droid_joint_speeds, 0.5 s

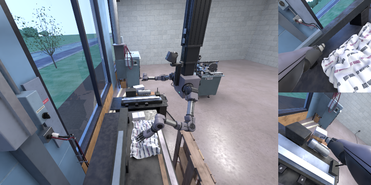R joints 6 64 77 31 -88 85, 379 -764 1015, 1 7 -100, -10 -99 -7, 29, tips 56 104 74, 30 143 97, 5 153 102, -20 145 97, -44 122 85. L joints 21 45 99 49 -85 -1, 534 485 1046, -7 1 -100, -99 15 7, 29, tips 56 -104 74, 30 -143 97, 5 -153 102, -20 -147 96, -44 -122 85. Torso joints 516. Base. Camera 662 1188 1922, -8 -87 -48, -99 12 -4

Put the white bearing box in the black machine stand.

[0.01, -0.01, 0.00, -0.01, 0.00, 0.00, 0.70, 0.000, 0.000, 0.000, 0.000, 0.000, 0.000, 0.000, 0.000, 0.000, 0.000, 0.000, 0.000, 0.000, 0.000, 0.000, 0.00, 0.00, 0.00, 0.00, 0.00, 0.00, 0.69, 0.000, 0.000, 0.000, 0.000, 0.000, 0.000, 0.000, 0.000, 0.000, 0.000, 0.000, 0.000, 0.000, 0.000, 0.000, 0.000, 0.067, 0.327, 0.052]
